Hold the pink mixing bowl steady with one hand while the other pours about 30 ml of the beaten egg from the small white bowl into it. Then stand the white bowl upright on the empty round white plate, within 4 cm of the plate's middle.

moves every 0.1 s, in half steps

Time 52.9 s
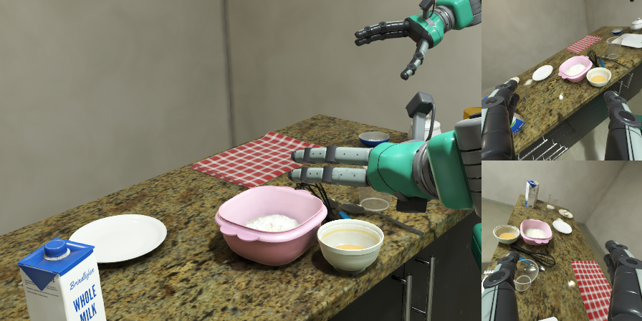C521 R577569564414536463450459576126t500425646i512574647m488574647e684530550 L534575411462540583590537524126t500575645i512426647m488426647e622534354

hold
Lt500502499i500498499m500498499
Lt500510494i500490495m500490495
Lt500519488i500480489m500480489
Lt500523483i500475484m500475484
Lt500518485i500480486m500480486
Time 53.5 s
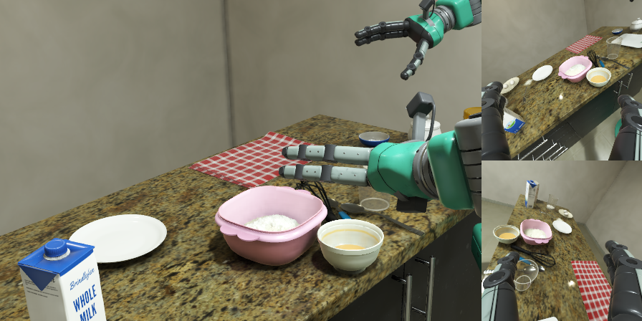C521 R577569564414536463450459576126t500425646i512574647m488574647e684530550 L534575411462540583590537523126t500595633i512405635m488405635e622534354

Lt500511490
hold
hold
R498500499 Lt500499500
R491506495501500498500t500506500i500494500m500494500 L502504507499498497500t500494506i500507504m500507504
R481514487499500496500t500512500i500489500m500489500 L504512518497498495500t500488510i500513508m500513508
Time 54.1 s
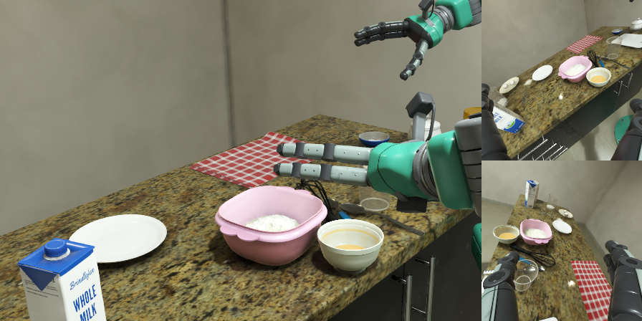C521 R576569563414537463450459576126t500426646i512572647m488572647e684530550 L534575412462540583590537524126t500600627i512399630m488399630e622534355

R461524477499498489500i500489500m500489500 L508520534494496492500t500488510i500512508m500512508
R444534467499496485500t500510499i500490499m500490499 L510528547489492488500t500496503i500503502m500503502
R430544458499496483500t500507500i500489500m500489500 L512536561486488485500t500488507i500509505m500509505
R420550455500498481500t500506500i500489500m500489500 L515544575485488480500t500498501i500504502m500504502
R417552452500498481500t500505500i500488500m500488500 L515548576485488480500t500490506i500511506m500511506
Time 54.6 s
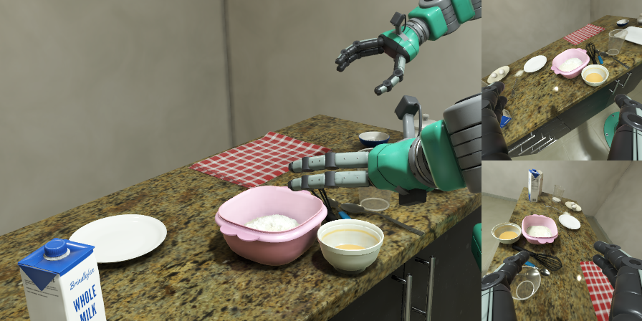C521 R561579555421547460443467575096t500442646i512554647m488554647e669525554 L537584425461552576592529527126t500586638i512413638m488413638e624527367

R416550454500498481500t500506500i500489500m500489500 L516548579485488480500t500503499i500499500m500499500
R416552454498498480500t500507500i500489500m500489500 L516546579483486480500
R417552452499498479500t500508500i500488500m500488500 L516548579484486478500
R416554454501498479500t500509500i500488500m500488500 L517548582486488479500
R417552452500498481500t500509500i500489500m500489500 L514546578485488480500
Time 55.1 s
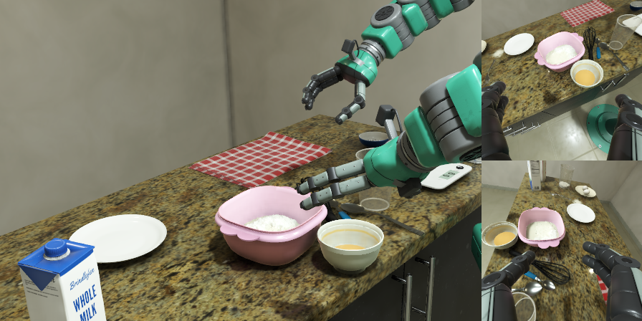C521 R540593543433560457435479573069t500452646i512538647m488538647e641521559 L541597446465569563592516535126t500588637i512413639m488413639e621519389

R421550453499498483500t500509500i500495500m500495500 L515544576485488480500
R421548457499500483500t500509500i500496500m500496500 L514544572487488483500
R423546460499500483500t500511500 L514544572487490483500
R423548458499498483500t500503499i500495499m500495499 L514544572487490481500
R424550456497498482500t500501500i500499500m500499500 L513542570487488481500
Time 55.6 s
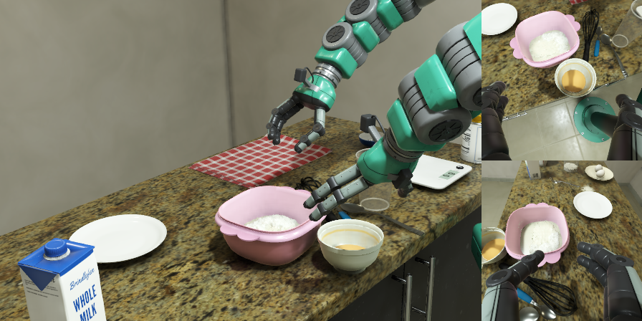C521 R520606532445570455431491572049t500465646i512531647m488531647e610521556 L546609464471582550590506543126t500589637i512413639m488413639e615515414

R426544461499498483500t500503500 L513538563489490484500
R437538467498500487500t500513498i500493499m500493499 L510530554491492489500
R457528477499500491500t500501500i500501500m500501500 L507520536494496492500
R473516487499500496500t500501500 L503512522497498495500
R487506494t500497501 L501506509499498497500
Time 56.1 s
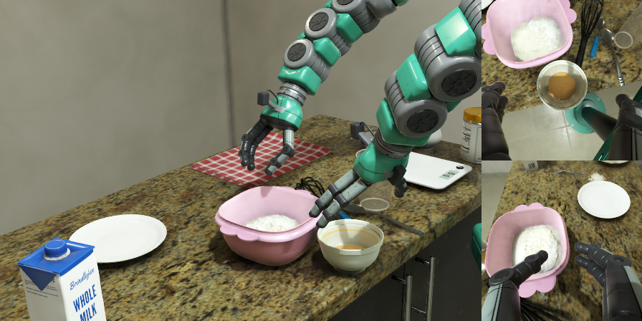C521 R506614525454576454429500571043t500469645i512529646m488529646e589525550 L548616476477588541588501548126t500589637i512413639m488413639e612516431

Ri500502500m500502500e494500492
hold
hold
hold
R497510497 L499510504t500498501i500502501m500502501
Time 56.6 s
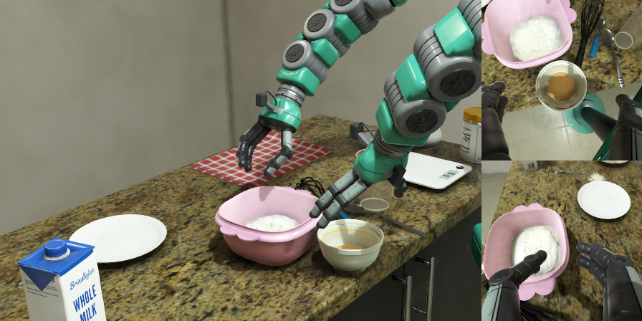C521 R506615524453576454429500571045t500469646i512530647m488530647e589525549 L548616476477588541587500549126t500589637i512413639m488413639e612516432

R492524493500498500500 L496522507t500494504i500506503m500506503
R485542489500494500500 L492540510t500497502i500504502m500504502
R478556484500492500500 L489554513500498500500t500495502i500505502m500505502
R477562480500494500500 L491560516t500489505i500509504m500509504
R477556480500494500500 L491556516500498500500t500501500i500499500m500499500
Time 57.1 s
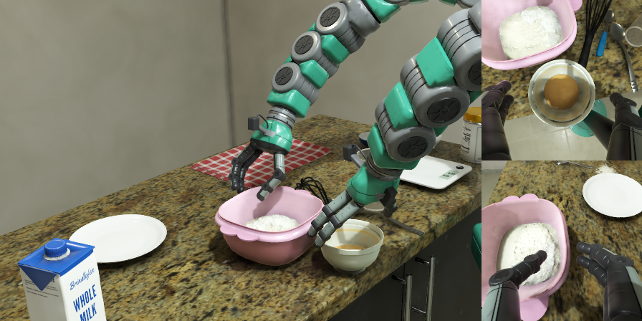C521 R501627520456576451426500567045t500469646i512531647m488531646e580532552 L546628480477588541587500549126t500579642i512421642m488421642e603520432

R481544481 L493548515500498500500
R484536484 L492536512t500506497
R491524489 L494524511
R494514494 L494514506
R497506497
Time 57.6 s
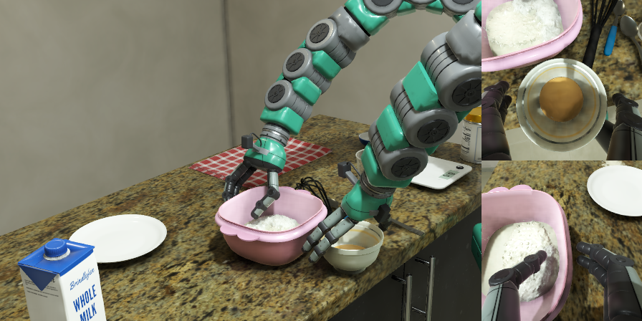C521 R498634517457576451425500566045t500469646i512531647m488531647e574538553 L545636482477588540587500550126t500585640i512416641m488416641e595525434

hold
L502500501
hold
Rt500503500i500497500m500497500 Lt500497502i500503502m500503502
Rt500505500i500495500m500495500 Lt500495503i500505503m500505503
Rt500505500 Lt500495503i500505503m500505503
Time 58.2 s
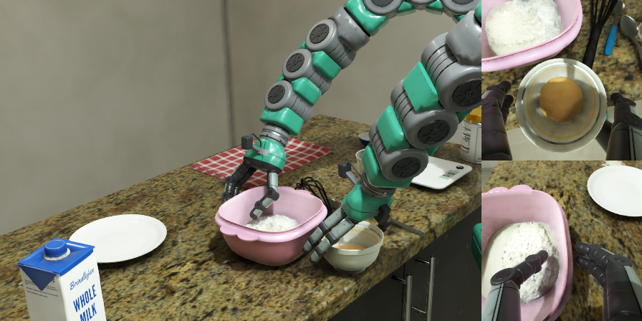C521 R498634517457576451425500566039t500472646i512528646m488528646e574538553 L545636482477588540587500550126t500582642i512419643m488419643e595525434

Rt500505500i500495500m500495500 Lt500496503i500505503m500505503
Rt500505500i500495500m500495500 Lt500497502i500505503m500505503
Rt500505500i500495500m500495500 Lt500497502i500505503m500505503
Rt500505500i500495500m500495500 Lt500496502i500505502m500505502
Rt500505500i500495500m500495500 Lt500496502i500505501m500505501
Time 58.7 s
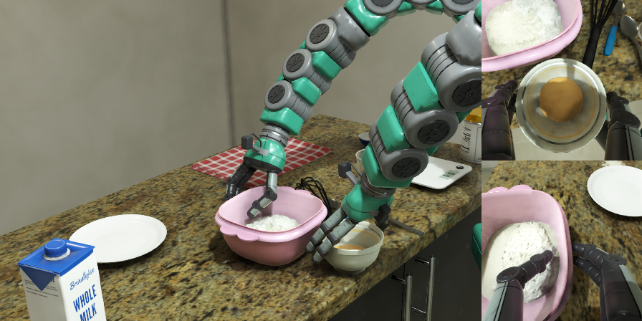C521 R498634517457576451425500566025t500479646i512521646m488521646e574538553 L545636482477588540587500550126t500577645i512426646m488426646e595525434

Rt500505500i500495500m500495500 Lt500496501i500505500m500505500
Rt500505500i500495500m500495500 Lt500496500i500505500m500505500
Rt500505500i500495500m500495500 Lt500496500i500505500m500505500
Rt500505500i500495500m500495500 Lt500495500i500505500m500505500
Rt500505500i500495500m500495500 Lt500495500i500505500m500505500
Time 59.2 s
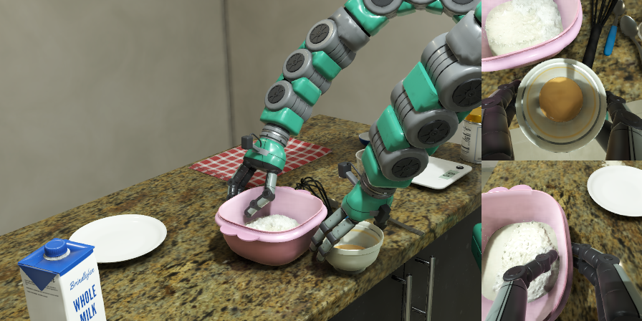C521 R498634517457576451425500566010t500486646i512514647m488514647e574538553 L545636482477588540587500550118t500570646i512435647m488435647e595525434

Rt500505500i500495500m500495500 Lt500496500i500504500m500504500
Rt500505500i500495500m500495500 Lt500496500i500504500m500505500
Rt500505500i500495500m500495500 Lt500497500i500504500m500499500
Rt500505500i500499500m500495500 Lt500502500i500504500
Rt500501500m500495500 Lt500498500i500501500m500502500
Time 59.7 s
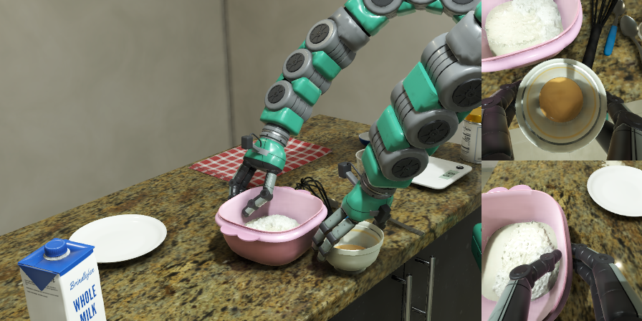C521 R498634517457575451425500566000t500492646i512510647m488508647e574538553 L545636482477588540587500550113t500568645i512439647m488436647e595525434

Rt500504497i500496498m500497498 Lt500493502i500503501m500509501
Rt500508496i500492497m500495497 Lt500486503i500506502m500511502
Rt500512494i500490496m500493496 L500498500i500509502
Rt500511495i500491497 L503494499t500487502i500511501m500509501
L505484497
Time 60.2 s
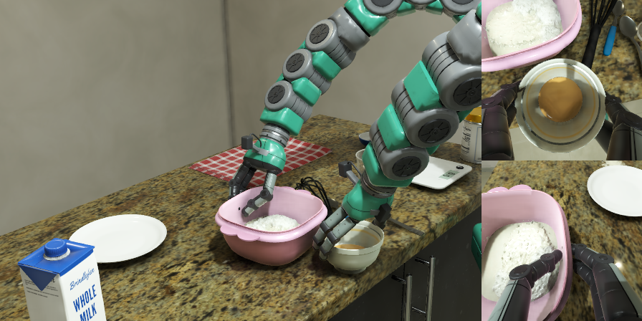C521 R498634517457576451425500566000t500493645i512509647m488508646e574538553 L545635482477588540587500550107t500564646i512440647m488440647e595524434

L508464494i500510501m500510501
L508442494
L501426496497504501500
L492422497493508502500
L476432503489516503500e523478539
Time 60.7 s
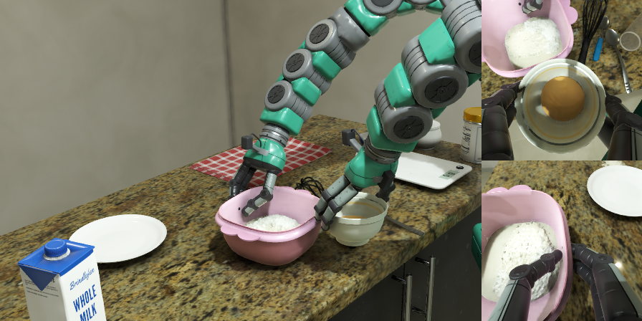C521 R498634517457576451425500566000t500493645i512509647m488508646e574538553 L545619481477589539588503547106t500564646i512441647m488440646e607518436

L458444507485522506500
L444458511481526506500
L433464512479530508500
L432468514479532508500
L433468512478532510500
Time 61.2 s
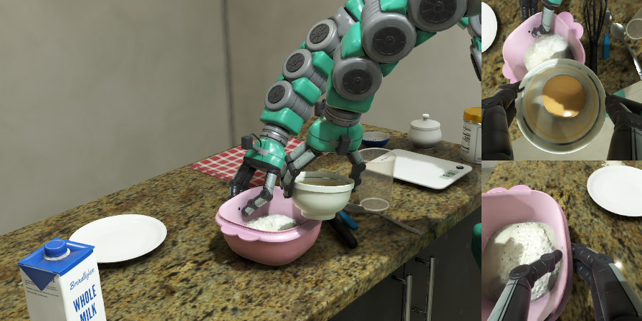C521 R498634517456576451425500566000t500493645i512509647m488508646e574538553 L530608484480594528597515521106t500564646i512441647m488440646e601516448

L433470512478530510500
L435474512478530510500
L433486512478530510500
L434496514478532510500
L434506514478532510500
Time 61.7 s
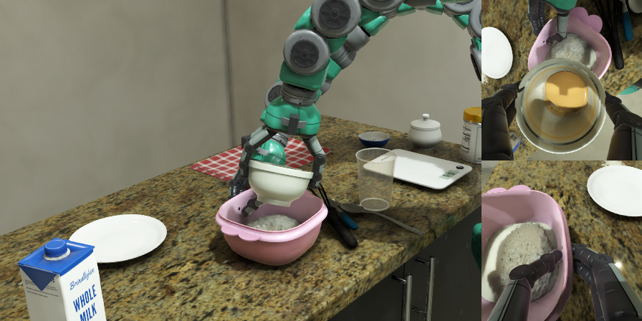C521 R498634517457576451425500566000t500493645i512509647m488508646e574538553 L513604487478597514597524489106t500564646i512441647m488440646e587517457

L435516512478530510500
L439516512480528510500
L448518510482524509500
L462514506487518506500
L475506505492512504500
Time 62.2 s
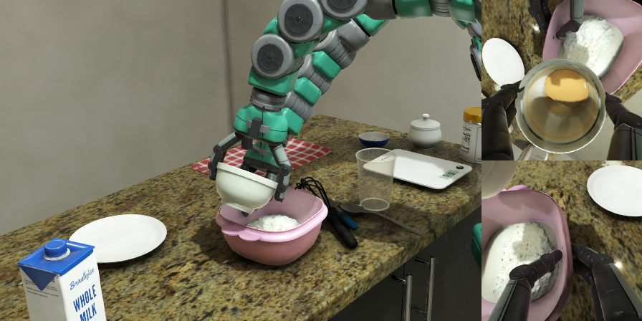C521 R498634517457576451425500566000t500493645i512509647m488508646e574538553 L500608490473596504590526466106t500564646i512441647m488440646e576523465

hold
L497502501499502502500
hold
hold
hold
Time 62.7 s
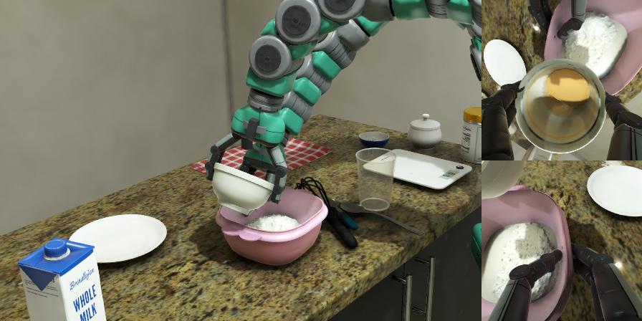C521 R498634517457575451425500566000t500493645i512509647m488508646e574538553 L499609490472596504589527464106t500564646i512441647m488440646e575524465

hold
hold
hold
hold
hold
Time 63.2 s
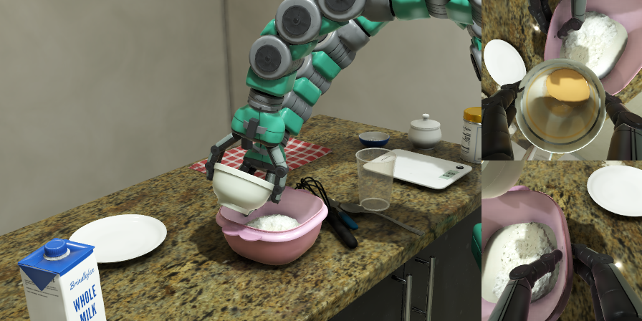C521 R498634517457575451425500566000t500493645i512509647m488508646e574538553 L499609490472596504589527464106t500564646i512441647m488440646e575524465

hold
hold
hold
hold
hold
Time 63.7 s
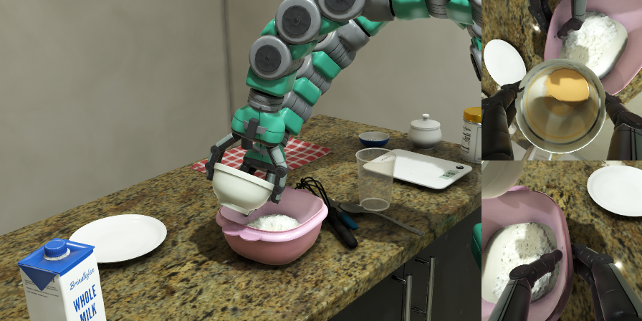C521 R498634517457575451425500566000t500493645i512509647m488508646e574538553 L499609490472596504589527464106t500564646i512441647m488440646e575524465

hold
hold
hold
hold
L502502501494500504500
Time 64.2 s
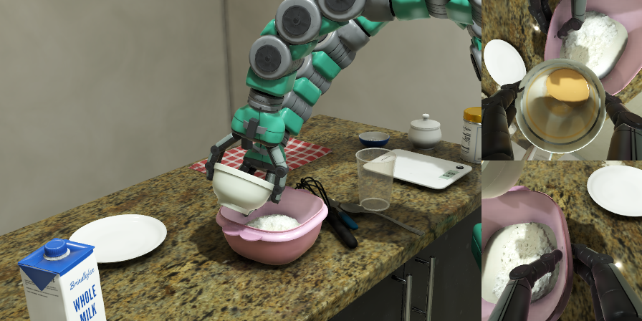C521 R498634517457575451425500566000t500493645i512509647m488508646e574538553 L499609490472596504589527464106t500564646i512441647m488440646e575524465

L503504503491500510500
L505506504485500514500
L504506506484500518500
L504504506484500518500
L506504506484500516500
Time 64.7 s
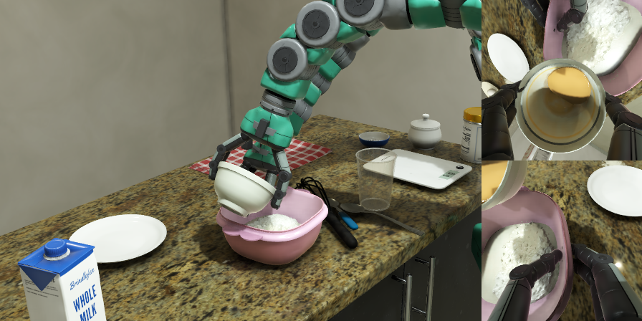C521 R498634517457576451425500566000t500493645i512509647m488508646e574538553 L499611491460591492585534460106t500564646i512441647m488440646e584528474

L506504506482500515500
L506504506482500515500
L504504506484500516500
L504504506485500514500
L506502506485500514500
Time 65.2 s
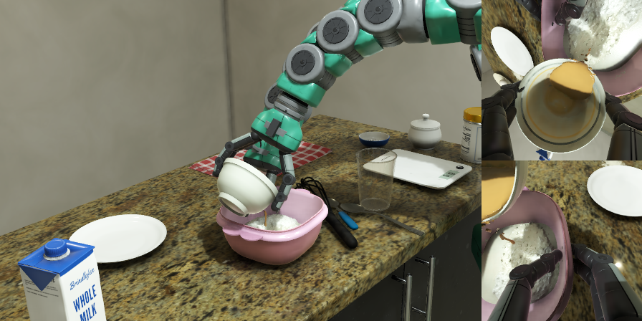C521 R498634517457576451425500566000t500493645i512509647m488508646e574538553 L501611492448583479580539455106t500564646i512441647m488440646e593536484

L507500504485500514500
L507500504487500513500
L505500504491500510500
L503498503494500504500
hold
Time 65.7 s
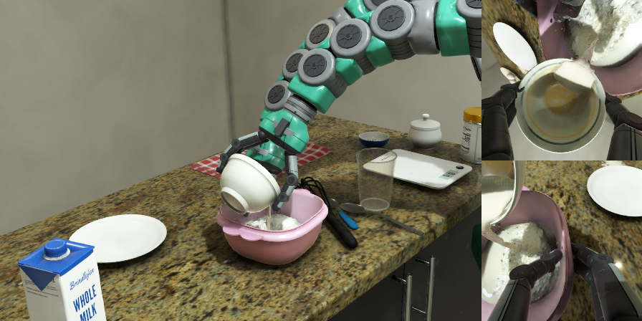C521 R498634517457576451425500566000t500493645i512509647m488508646e574538553 L502611493441576473577542451106t500564646i512441647m488440646e600542490

hold
hold
L500500500
hold
hold
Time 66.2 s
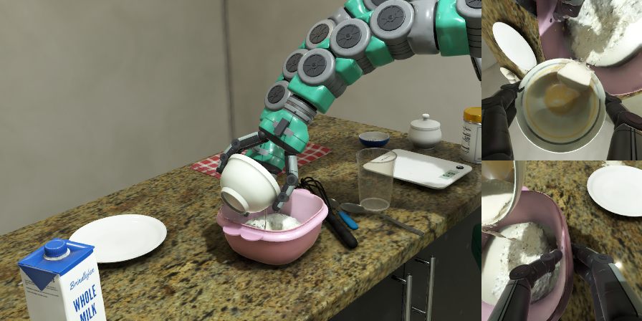C521 R498634517457575451425500566000t500493645i512509647m488508646e574538553 L502611493441576473577542451106t500564646i512441647m488440646e600542490

hold
hold
hold
L497500497506500496500
L494498494513500487500
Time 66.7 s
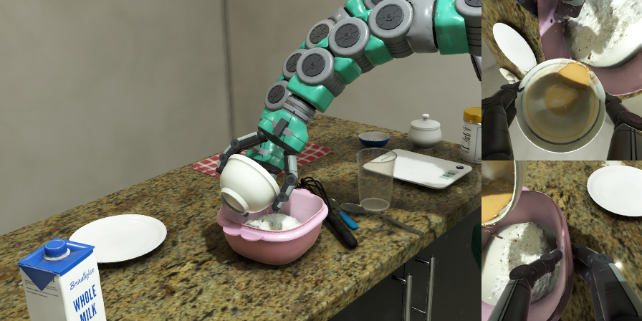C521 R498634517457575451425500566000t500493645i512509647m488508646e574538553 L501611493443578475577541452106t500564646i512441647m488440646e599541489

L492498491519500481500
Rt500509496i500491496m500492496 L490496491525500477500
L490494491528500473500
L490492491528500473500
L490488491528500473500
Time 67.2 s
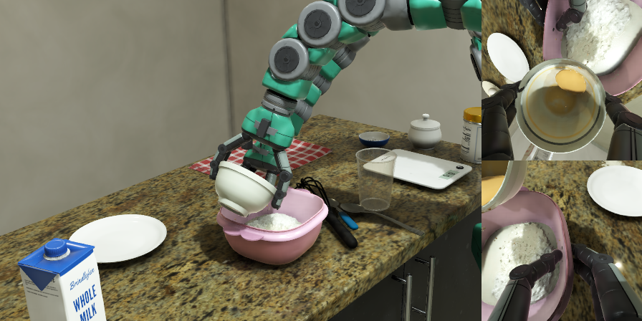C521 R498634517457575451425500566000t500493645i512508647m488508646e574538553 L499610491462592493586532461106t500564646i512441647m488440646e584529475

L492486491528500473500
L492486493528500473500
L492490493528500473500t500489502
L494494494528500473500
L496494494528500473500
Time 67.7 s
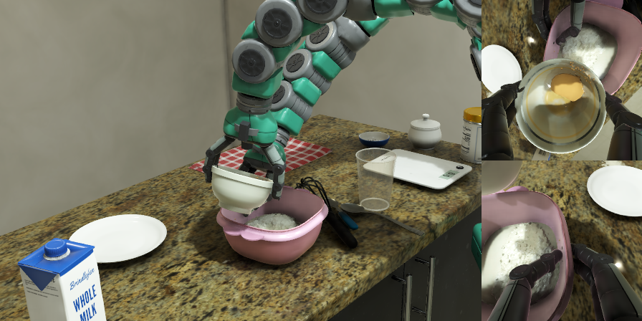C521 R498634517457575451425500566000t500493645i512508647m488508646e574538553 L498608490486598517592519467107t500564646i512441647m488440646e567522457

L495492496528500473500
L497494497528500473500
L498496499528500473500
L501498498528500473500
L500496500522500478500
